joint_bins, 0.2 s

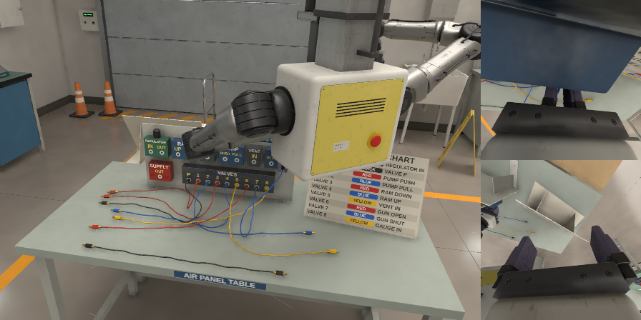R joints 8 114 8 127 119 -88 37, 326 -402 525, 0 0 -100, 0 -100 0, 94. L joints 57 12 -89 118 53 -97 67, 321 -49 198, 8 -6 -99, -58 -82 0, 13. Torso joints 523. Base. Camera -764 652 828, 82 -39 -43, -42 -91 3

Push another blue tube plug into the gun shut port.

128 128 128 127 128 128 128 255 129 126 129 125 129 128 126 0 128 128 128 128
